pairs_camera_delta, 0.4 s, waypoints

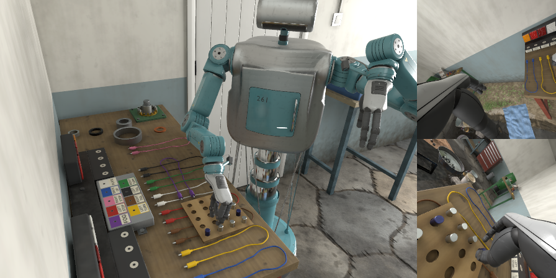R 22 244 948, -25 90 34, 44 43 -79, 11, tips 15 28 124, 15 66 125, 7 43 74. L 403 -15 798, -3 87 48, 30 -46 84, 96, tips 15 12 123, 21 -106 124, 4 -106 125. Base. Camera 1578, 3 -87 -49

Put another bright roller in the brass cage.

R: position x=+12 y=+9 z=-5 rotation rx=+0.0 ry=-0.6 rz=-0.8 grip=+1 thumb thumb_x=+0 thumb_y=+0 thumb_z=+0 index index_x=+0 index_y=-1 index_z=+0 middle middle_x=+0 middle_y=+0 middle_z=+0 | L: position x=+0 y=+0 z=+0 | base forward=+0 left=+0 turn_left=+0.0
